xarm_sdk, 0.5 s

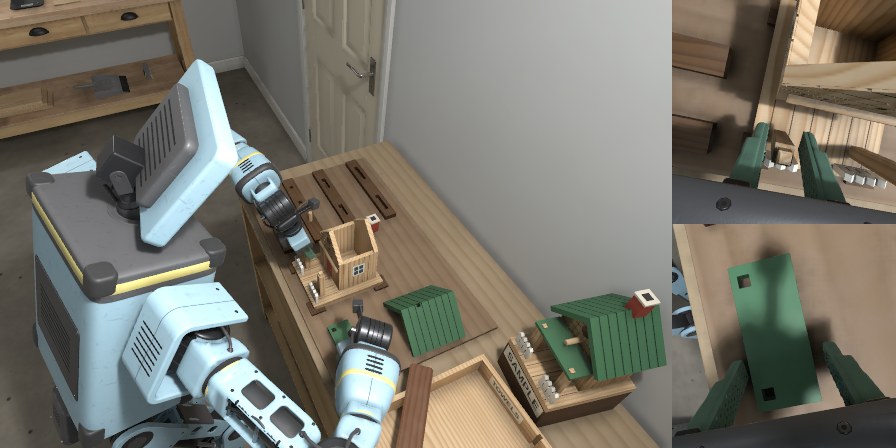R 365 -351 880, 10 33 -94, 96 -28 1, 72. L 453 -62 942, 33 -10 -94, -29 -96 0, 30. Base. Camera -25 -730 1923, 45 52 -73, 75 -66 0
right.set_servo_cartesian([365.4, -351.0, 879.7, 179.6, -19.9, 73.7])
right.set_gripper_position(556)
left.set_servo_cartesian([453.5, -61.5, 941.8, -179.9, -20.3, -16.7])
left.set_gripper_position(232)
base.move(0.0, 0.0, 0.0)

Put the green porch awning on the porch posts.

right.set_servo_cartesian([365.5, -350.8, 879.6, 179.6, -19.9, 73.7])
right.set_gripper_position(361)
left.set_servo_cartesian([452.1, -60.9, 945.7, -179.9, -20.3, -16.6])
